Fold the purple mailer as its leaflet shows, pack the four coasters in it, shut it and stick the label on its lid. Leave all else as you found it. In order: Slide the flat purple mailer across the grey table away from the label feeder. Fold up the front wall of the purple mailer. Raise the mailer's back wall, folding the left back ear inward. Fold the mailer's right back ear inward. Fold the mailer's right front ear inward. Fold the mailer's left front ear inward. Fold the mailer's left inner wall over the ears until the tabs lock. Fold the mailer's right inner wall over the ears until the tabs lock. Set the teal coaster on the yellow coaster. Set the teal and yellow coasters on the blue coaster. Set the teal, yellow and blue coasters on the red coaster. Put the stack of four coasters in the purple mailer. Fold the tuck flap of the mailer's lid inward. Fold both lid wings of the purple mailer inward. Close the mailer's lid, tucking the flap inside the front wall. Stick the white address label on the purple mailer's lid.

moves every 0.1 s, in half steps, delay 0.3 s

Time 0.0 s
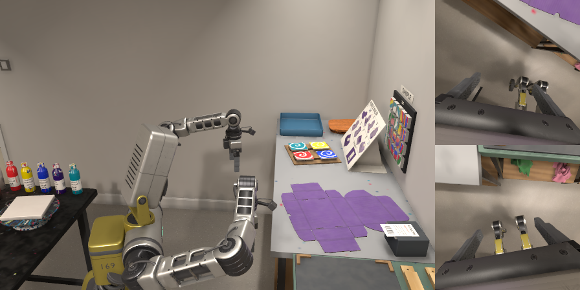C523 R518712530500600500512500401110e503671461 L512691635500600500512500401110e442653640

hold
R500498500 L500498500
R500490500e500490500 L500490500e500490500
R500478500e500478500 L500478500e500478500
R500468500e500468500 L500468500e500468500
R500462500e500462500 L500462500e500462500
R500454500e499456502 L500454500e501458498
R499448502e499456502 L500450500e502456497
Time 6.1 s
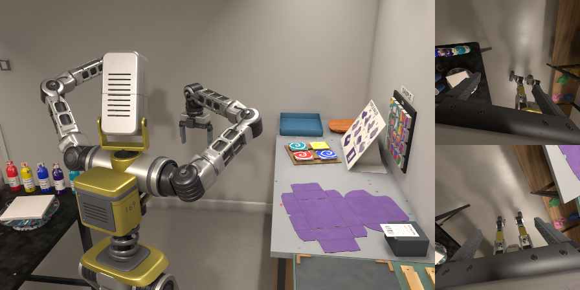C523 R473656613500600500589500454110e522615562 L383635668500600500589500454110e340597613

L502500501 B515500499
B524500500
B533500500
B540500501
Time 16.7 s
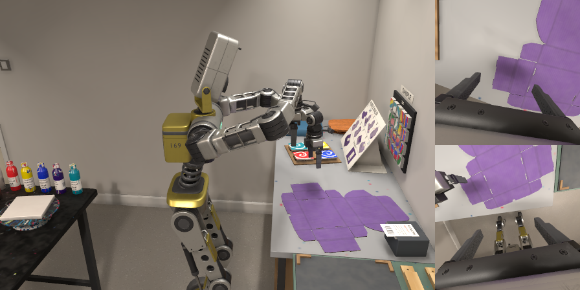C523 R570656617500600500492500400110e541614553 L608706665507600500506500400110e557641719

hold
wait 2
R499502506503502502500
R497504512509504505500
R495508520515506509500
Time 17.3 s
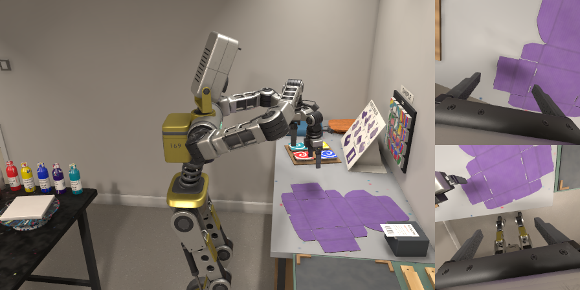C523 R570656617500600500492500400110e541614553 L608706665507600500506500400110e557641719

R493508528522508511500e502512492
R492508537527510514500e501512491
R491506546533514519500e502516489
R492500553538518523500e503522488
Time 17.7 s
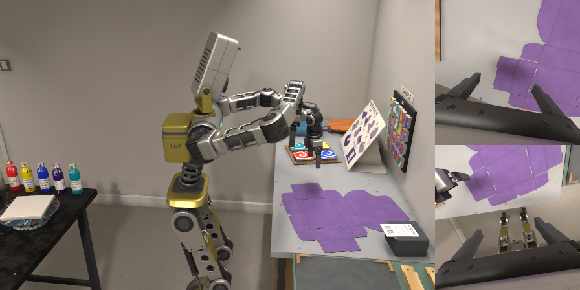C523 R569657622494599511487510401110e542617552 L608706665507600500506500400110e557641719

R494494557543524526500e504526486
R499486560547528530500e504530486
R508476561550534534500e502530485
R518464560552540538500e501534482
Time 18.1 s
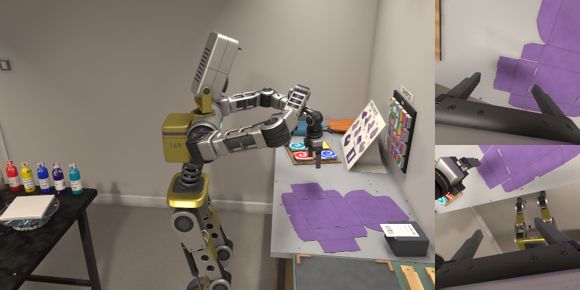C523 R567657633482590539470533411110e543621550 L608706665507600500506500400110e557641719

R533454554554544542500e500536481
R551448544556550547500e498540480
R571448529557554553500e498544480
R594448510557560557500e494542478
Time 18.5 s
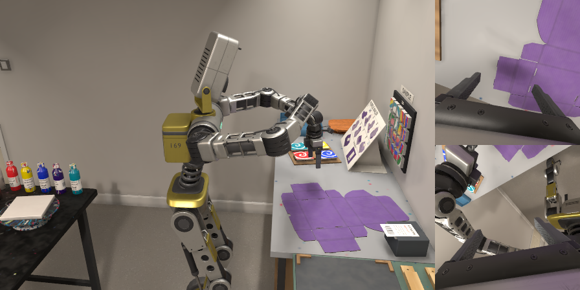C523 R571650646477561576435549442110e543628546 L608706665507600500506500400110e557641719

R614456489555564561500e493540480
R634472463554568565500e490544478
R646496435552572568500e488550477
R651524411549574574500e487546478
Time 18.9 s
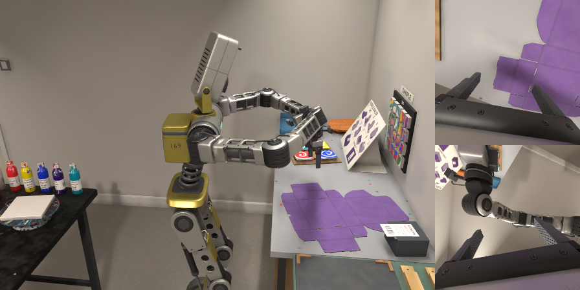C523 R591639649501517599403526497110e542637542 L608706665507600500506500400110e557641719

R646550387549576578500e484544479
R633576370549576582500e485540482
R612590362554574586500e484532484
R586594363560574587500e486520485
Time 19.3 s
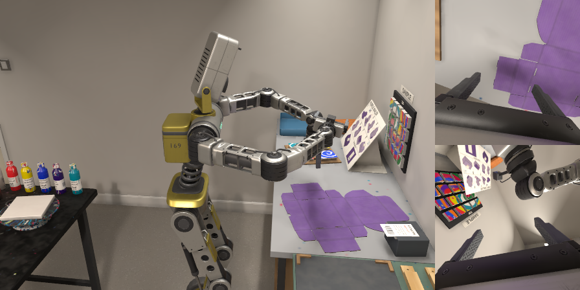C523 R623643630553496585420464548110e539647537 L608706665507600500506500400110e557641719

R558594367564572587500e488512486
R533586378570570581500e492508490
R512582393571570572500e490500489
R495580404568570566500e493496491
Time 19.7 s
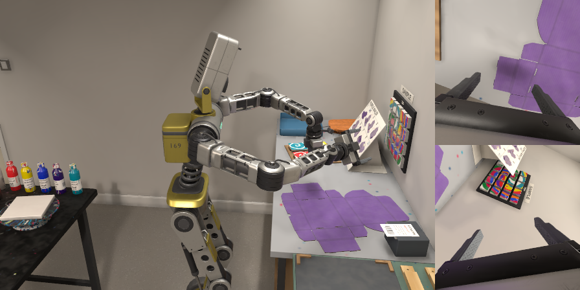C523 R643664600588516546494410543110e536652534 L608706665507600500506500400110e557641719

R478578415564570561500e496502495
R464574423559570558500e494500494
R452572432553568552500e493494491
R446566442548564549500e493494491
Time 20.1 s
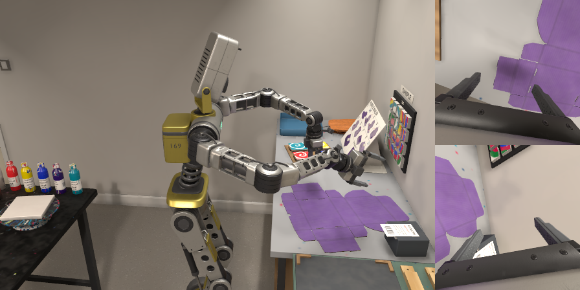C523 R643682579587547514549415481110e534652532 L608705665507600500506500400110e557641719

R444556453543560544500e492492490
R443546459539558537500e493492491
R445538463534554532500e490490489
R453528470533548527500e488484488
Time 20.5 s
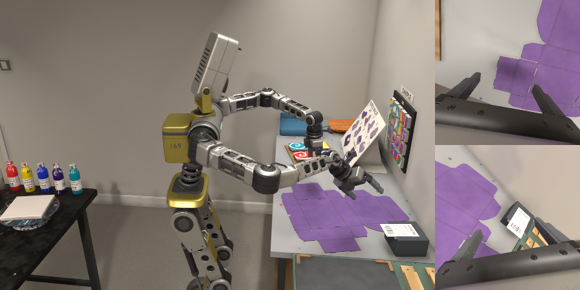C523 R631696566566575499552453428110e533651530 L608706665507600500506500400110e557641719

R460522474531542523500e489482487
R467516478526536518500e490484489
R474508482520530514500e492486490
R480504486515522509500e493484491
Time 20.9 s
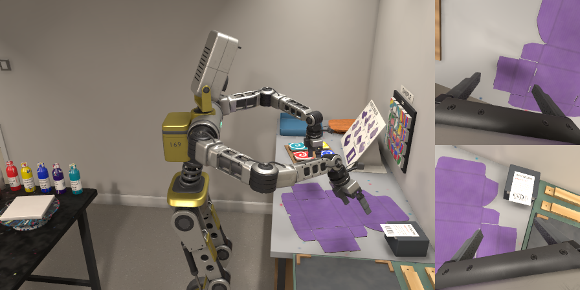C523 R621703558548588498527484405110e530648527 L608706665507600500506500400110e557641719

R485506491512516507500 L500502500
R491500495509512505500
R493502496505506503500
R499502497502502501500
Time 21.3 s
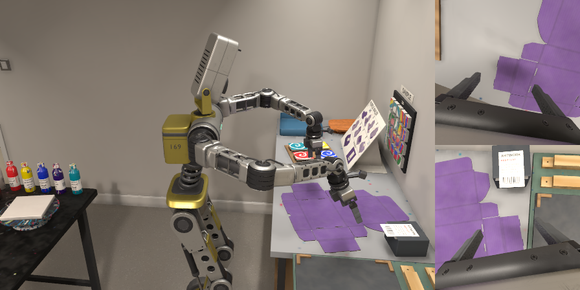C523 R616704555540591502509498400110e528646525 L608706665507600500506500400110e557641719

hold
hold
hold
R500518500499500502460 L500518500499500502460
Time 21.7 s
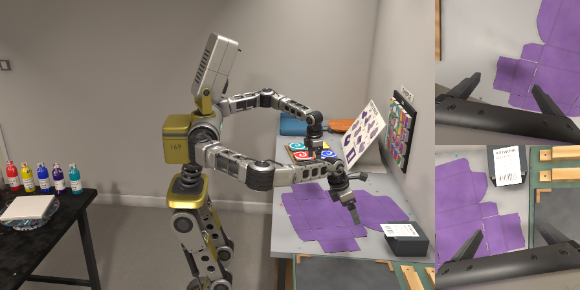C523 R615705555539592503506500400110e528646525 L608706665507600500506500400110e557641719

R499534502500500504460 L500536500499498502460
R500538500500500504460 L500538500500498500460
R500532500500500500460 L500532500500500500460
R500524500500500500460 L500524500500500500460
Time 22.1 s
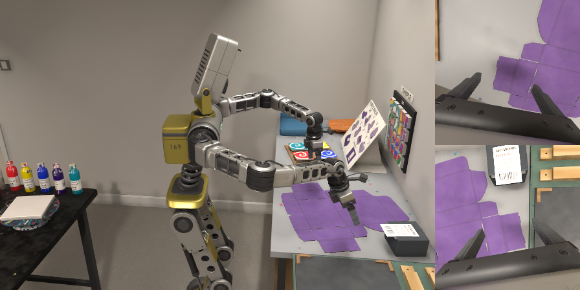C523 R615709555538593502506500400071e529647525 L608709665506600500507500400077e558644719

R500518500500500500468 L500516500500500500462
R500510500 L500510500
R500504500 L500506500
hold
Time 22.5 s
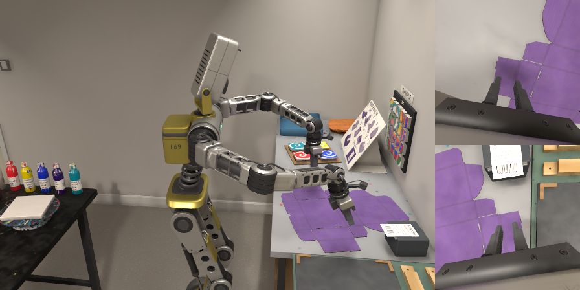C523 R615714555537593502506500400000e529650526 L608715665506600500507500400000e558646718

hold
hold
R538524502499500497500 L539522500501500498500
R574550505500500496500 L575548503500500496500
R572570504500500496500 L572570504
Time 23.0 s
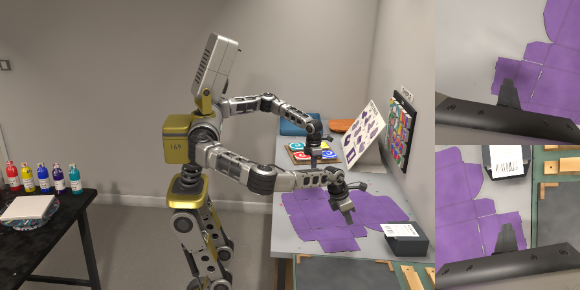C523 R615715555537593502506500400000e529650526 L608716665506600500507500400000e558647718

R548574501 L549574504
R523570500499500497500 L525568501500502496500e505536461
R512562500 L512562500
R503546499 L502546501
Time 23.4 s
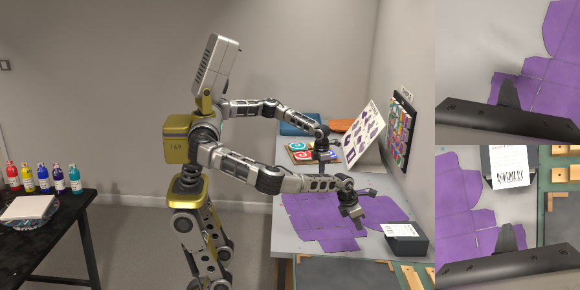C523 R628726555539592502506500400000e539659538 L621727666508600500507500400000e561656706

R496530500e501508505 L496530500500500500500
R489514498 L489514498
R482506499501500503500 L485508498
R466508498500502516500 L478508498499502506500
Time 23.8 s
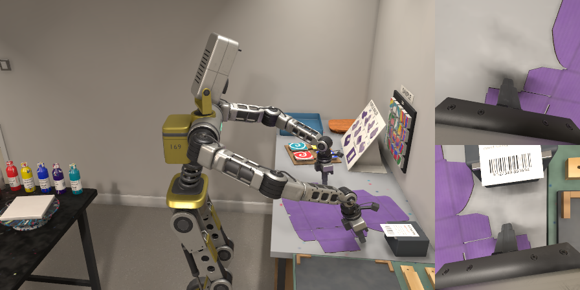C523 R630738555540592502506500400000e540664543 L623739666509600500506500400000e560661703

R451508496498506527500 L472508497500506512500
R446508496498508531500 L472508497500508512500
R446508496499508532500 L473508498500508512500
R447508499499506530500 L472508500500508512500
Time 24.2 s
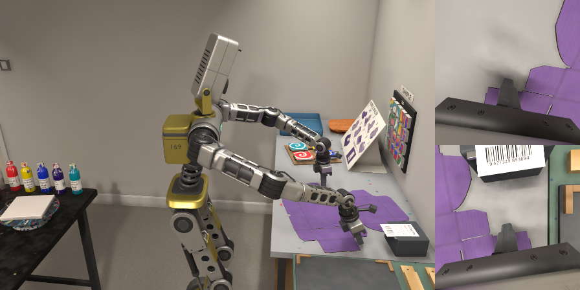C523 R626739555535594502505500400000e540663541 L621739666508600500505499400000e560661705

R446508501500506528500 L472508500501508510500
R444508500501508526500 L472508500501508505500
R446508501502508524500 L472508500501506503500
R446508501500508519500 L472508500501506503500
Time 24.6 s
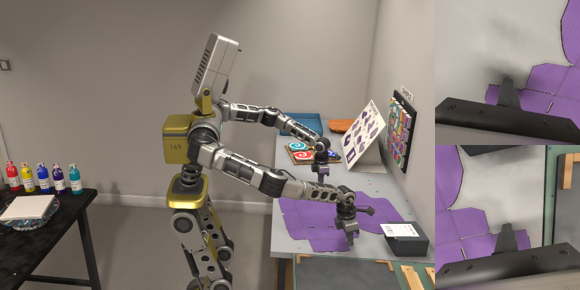C523 R615739555515599500500500400000e540662541 L617739666502600500499500400000e560661706

R445508502500508512500e486490473 L472508500500508504500
R445508502499508509500 L473508502500508504500
R444508504501508505500 L475508504501508503500
R444506504501506503500 L473508502501508503500e496496514
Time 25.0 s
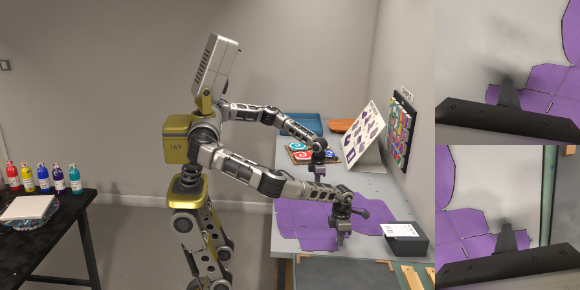C523 R606739555503600500494500400000e537660537 L613739666502600500494500400000e559660710

R447506503500506504500 L471508501501506505500e496494511
R461506503501506503500 L477508503501504505500
R476504502 L485506502
R490490501 L492492502501502503500
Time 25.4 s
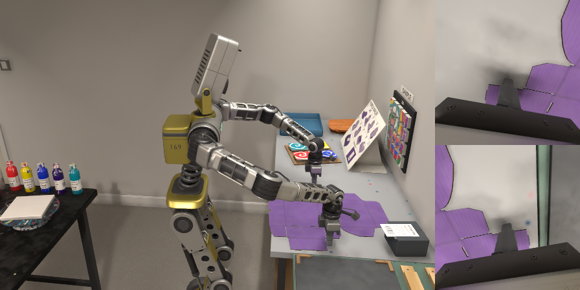C523 R595739556501600500489500401000e532658530 L609739666502600500488500401000e558659713

R497474505 L493474500
R491460532499500502500 L468454495499500495500
R471460560496500502540 L432448492499500490500
R465470579497500501540 L413458490497500489500e480466558
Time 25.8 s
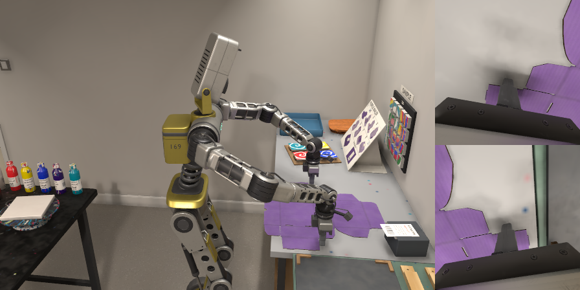C523 R591738556500600500487500401000e530657528 L607738666501600500486500401000e558657714

R468486588498500499540 L409476485497500489500e483476541
R472498595500500500540 L407492473499500490500e490492520
R472502598500500500540 L407502461500500493500
R476508595500500500527 L407508449499500495500
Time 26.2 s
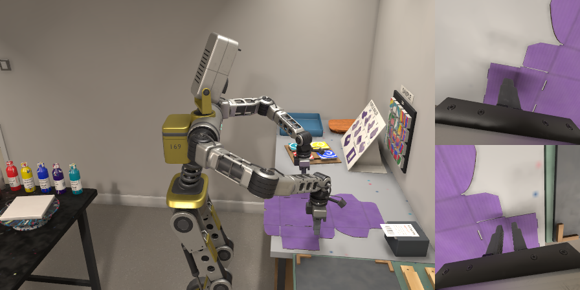C523 R585731570500600498487498401043e532654529 L592728664508600499486500401000e554651726

R480512593 L408510440499500495500e517514459
R484522577e531514549 L408514440500500493500e523516446
R491532558e526514543 L408516443498500492500
R496532535 L410520449498500487500
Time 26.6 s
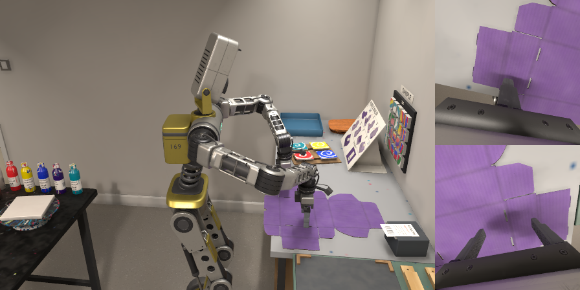C523 R580732591500600498487498401100e539657538 L571729654515599498486500401000e556653722

R497528512 L413526455497498482500
R500524500 L426526463497498482500
R501526498 L445522474497500486500
R499528497 L469516486498500492500
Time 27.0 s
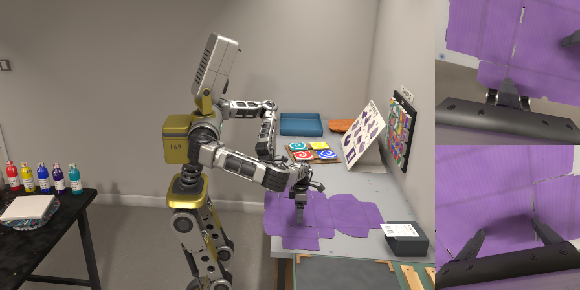C523 R578738602500600498487498401100e543660545 L551733642524597497486501401000e559660708

R500530496 L487510495
hold
L501502498
hold
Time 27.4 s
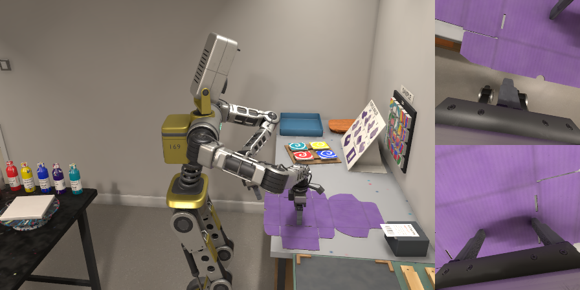C523 R578739602501600500487500401099e542660544 L541737638533594495486500401000e559667700

hold
hold
hold
hold
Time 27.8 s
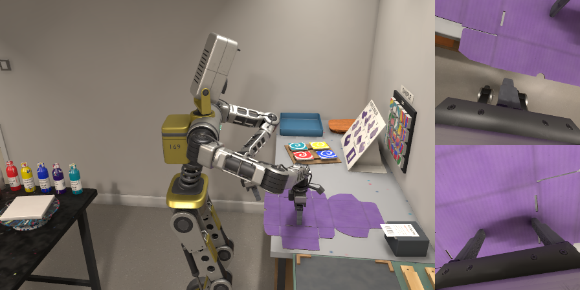C523 R578739602500600500487500401099e542661544 L540737637533594495486500401000e559667699

L507502500
hold
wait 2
L514526499500502493500e499506495
L526548499498502485500e496516491
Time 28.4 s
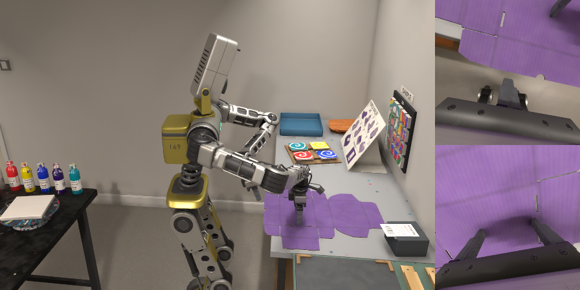C523 R578739602500600500487500401099e542661544 L541737637533594496486500401000e559667700

L527544498497500482500
L524526498498500485500
L517510499
L513496498499500497500
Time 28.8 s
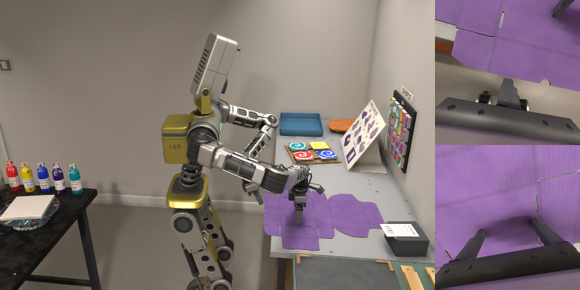C523 R578739602500600500487500401099e542661544 L545744637541591494486500401000e558670698

L510484499499500495500
L507474500498500492500
L513464498498500487500
L518458497498500485500
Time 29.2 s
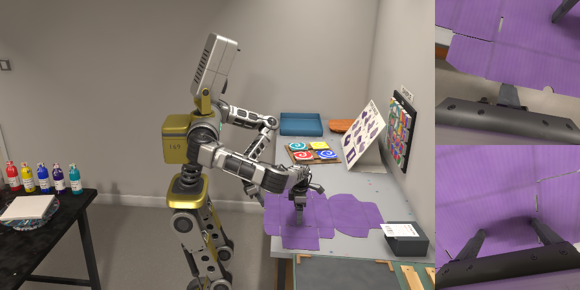C523 R578739602500600500487500401099e542661544 L547744637546588493486500401000e558670698

L529454494498500480500e509476489
L539454493497500477500e509472489
R498530496496500502500 L545460492498500480500e508474495
L545468492498500485500e507474500
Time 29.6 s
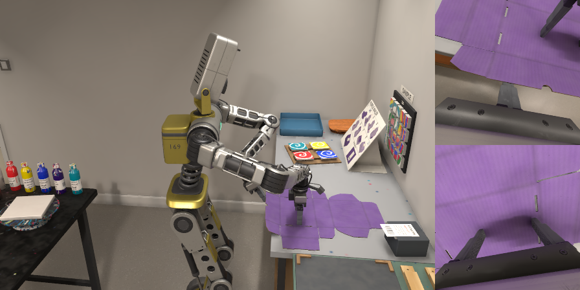C523 R578739602501600500486500401099e542661544 L550735637556583492486500401000e559667696

L547476491497500489500
L551484493
L552494494500500496500
L553502492499500497500
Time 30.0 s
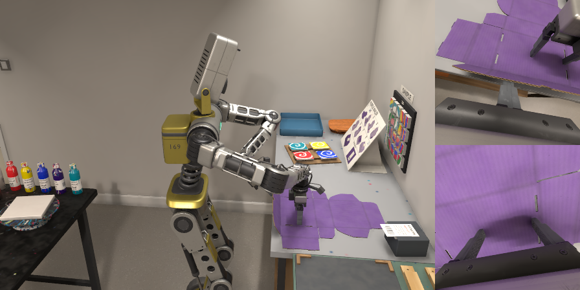C523 R578739602500600500486500401099e542661545 L558728635565576490485500401000e561662696

L552512491501500503500
L548518494500500507500e501488510
L540522496501500510500
L530520497502500513500
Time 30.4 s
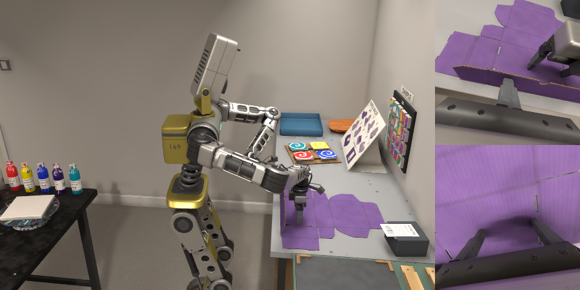C523 R578739602501600500486500401099e542661545 L568728634565575491485500401000e561659699

L520516498503500511500
L516514500501498505500
L514512499501498503500
L509508501
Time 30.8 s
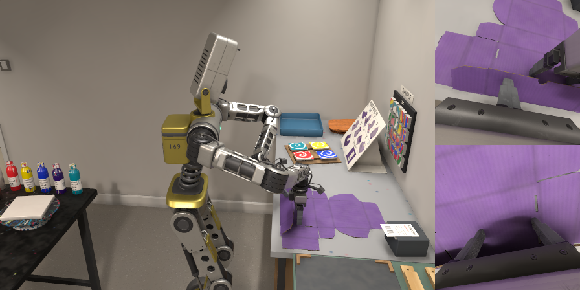C523 R578739602501600500486500401099e542661545 L572731633559580491485500401000e561658700

L493492503500500504500
L474478505501500510500
L453476509502500515500e502482501
L443482510504500521500
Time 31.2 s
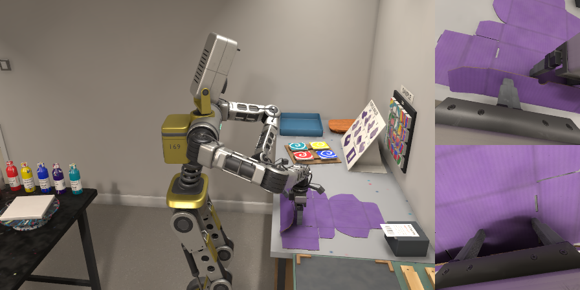C523 R578739602501600500486500401099e542661545 L572730633558581491486500401000e561657701

L441494509505500524500
L449500512504500525500
L476478528505500538500
L509452543505500550540
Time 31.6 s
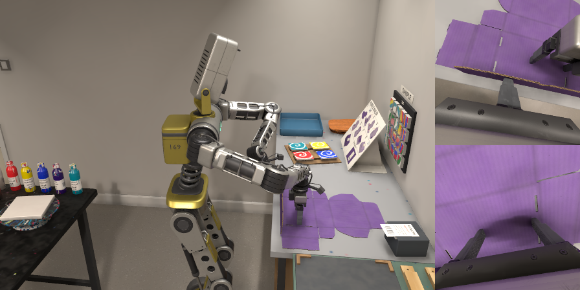C523 R578739602500600500486500401099e542661545 L560726635546589493486500401000e562655702

L553462555500500547500
L589488562498502538500
L610502549498502527500
L615508529496502519500e497498510
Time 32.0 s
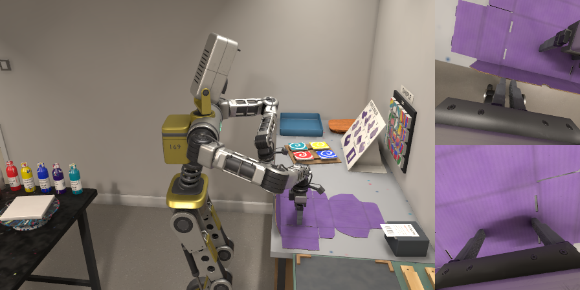C523 R578739602501600500486500401099e542661545 L561719644517598496486498401039e559649716

L620518518496500511500
L624526511496500507500
L616538508495502504500
L604546506496502502500
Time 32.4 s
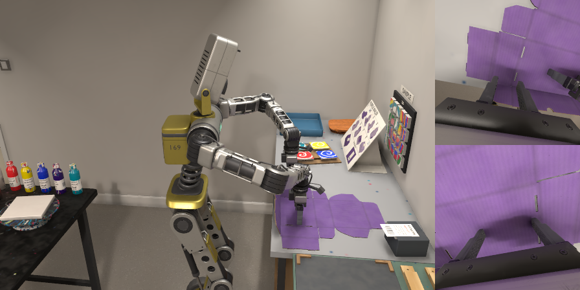C523 R578739603501600500486500401099e542661544 L585720652501600492486493401040e557649720

L578550502
L551548496
L528536496501500498500e502514469
L514518497
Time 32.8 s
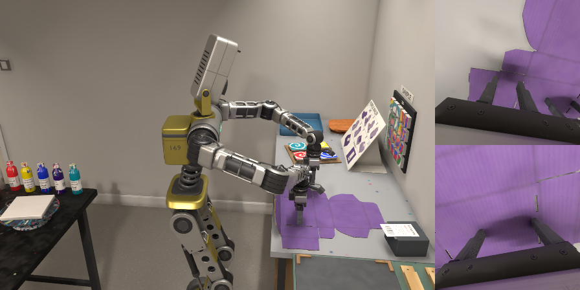C523 R578739603500600500486500401099e542661544 L607729653498599489486489402040e560657709

L507508500
hold
L503504499
hold
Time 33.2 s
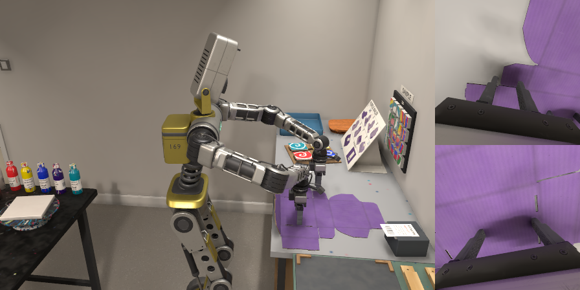C523 R578739603501600500486500401099e542661545 L611733653498599490486490402040e560659705

hold
hold
hold
L503504499
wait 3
L505520499
L509536496
L509534496
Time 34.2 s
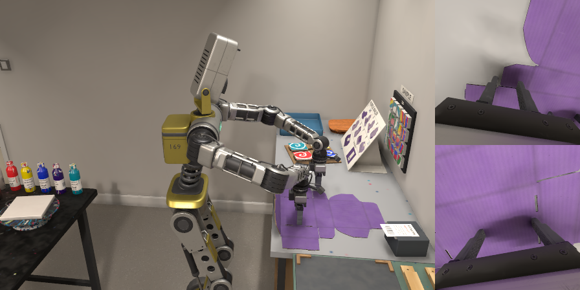C523 R578739603501600500486500401099e542661545 L611733653499599490486490402040e560659705

L507520497
L501510491
L499512486
L499510478
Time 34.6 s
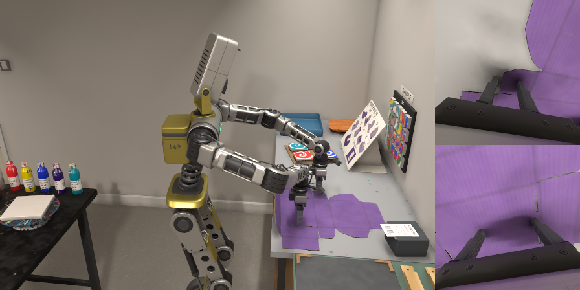C523 R578739603501600500486500401099e542661545 L612738652499599490486490402040e560662701

L498510476
L499502478495502501500
L499492483
L499480486
